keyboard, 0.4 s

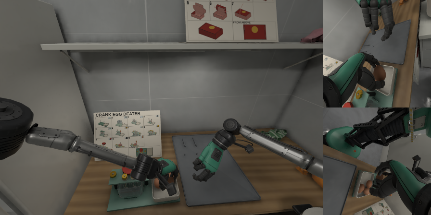R 153 478 355, -42 84 34, -38 17 -91, 49, tips 15 14 125, 24 78 125, 6 79 126, -10 40 66, -21 39 59. L 29 534 337, 4 100 3, -68 5 -73, 49, tips 15 -14 125, 24 -79 126, 7 -77 125, -10 -43 56, -22 -42 51. Base. Head 0 28. Camera 1539, 0 47 88, 100 0 0

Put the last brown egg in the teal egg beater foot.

L> a4 f38 w14 i1 e5 x15
